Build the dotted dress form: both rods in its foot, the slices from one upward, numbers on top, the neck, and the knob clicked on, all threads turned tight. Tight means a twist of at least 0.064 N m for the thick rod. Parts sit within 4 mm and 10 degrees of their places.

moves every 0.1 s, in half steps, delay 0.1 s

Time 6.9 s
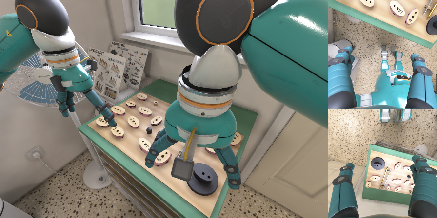C539 R510561285500600500406500534126t500425646i512574647m488574647e572538263 L446564326500600501594500467126t500575645i512426647m488426647e381542333

hold
R500494500 L500494500
R500482498e498486500 L500482500e498478494
R500466498502500500500e498470496 L500466498e496462492
R498454498e496456494 L498452498502500500500e498454492
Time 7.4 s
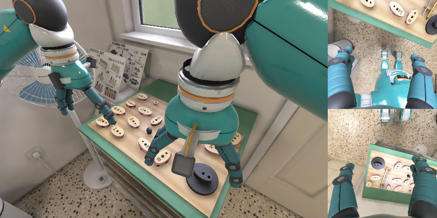C539 R510557285500600501406500534126t500425646i512574647m488574647e572535263 L446560326500600501595500467126t500575645i512426647m488426647e381537332

R498446498e494448492 L500444498e502452492
R500450500e496452492 L500450500e502454492
R500456500e498456492 L500458500e500458492
R500460500e498458492 L500460500e498460492
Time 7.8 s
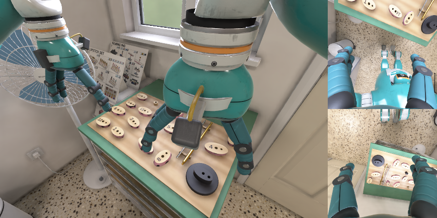C539 R509547285500600501406500534126t500425646i512574647m488574647e571527262 L446550326500600501594500467126t500575645i512426647m488426647e381529330

R500460500e498458492 L500460500e498460492
R500456500e497456490 L500456500e498458492
R500458500e497456490 L500458500e498458492
R500470502e499464490 L502472500e495462490
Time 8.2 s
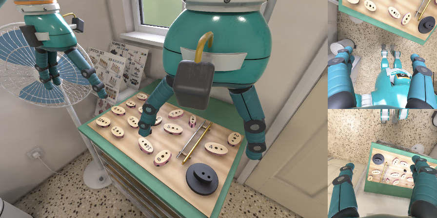C539 R509537285500600501406500534126t500425646i512574647m488574647e570515259 L446539325500600501594500467126t500575645i512426647m488426647e381518328

R502486504e502478492 L502488502e494474494
R502500504498500500500 L500502504498500500500
hold
R500502500 L500502502
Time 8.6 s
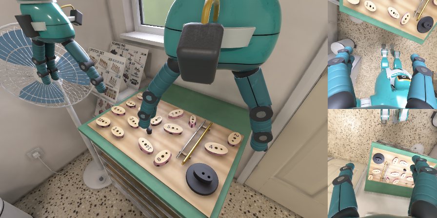C539 R510536285500600499406500534126t500425646i512574647m488574647e570513259 L446539326500600500594500467126t500575645i512426647m488426647e380515328

hold
hold
B502501496
B509503482
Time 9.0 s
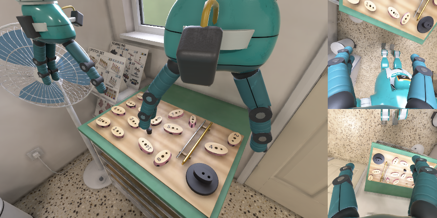C539 R510535285500600500406500535126t500425646i512574647m488574647e570512258 L447538326500600501594500467126t500575645i512426647m488426647e381515328

B519505466
B525506456
B523506458
B516504472
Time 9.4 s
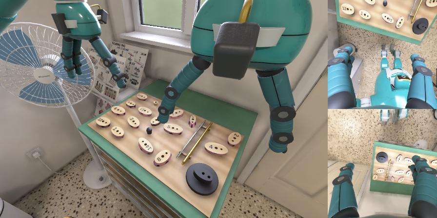C539 R518535287500600500410500544126t500425646i512574647m488574647e574512255 L459538334500600500591500457126t500575645i512426647m488426647e391515340

B506502489
B500500499
B499500499
B501501496
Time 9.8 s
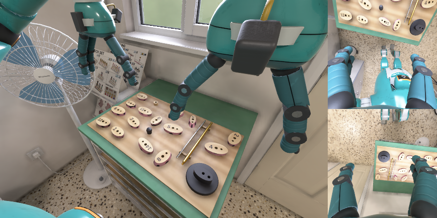C539 R520535287500600500412500547126t500425646i512574647m488574647e576512252 L463538336500600501589500454126t500575645i512426647m488426647e398515347

B503501494
B505501493
B505501492
B505502490
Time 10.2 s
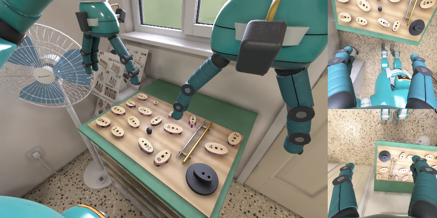C539 R521535287500600500413500549126t500425646i512574647m488574647e577512252 L465538338500600500588500453126t500575645i512426647m488426647e400515349

B506502489
B507502488
B508502487
B508502485
